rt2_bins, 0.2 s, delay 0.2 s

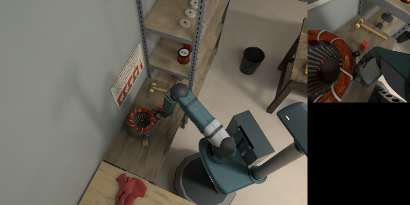R 266 -446 904, 53 16 -83, -51 -73 -46, 0, tips 18 35 106, 19 50 108, 6 44 69. Base. Camera 444 246 2517, -11 -46 -88, -94 35 -6

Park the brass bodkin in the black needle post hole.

0 122 133 129 128 128 128 253 128 128 128 128 128 128 128 128 127 128 128 128
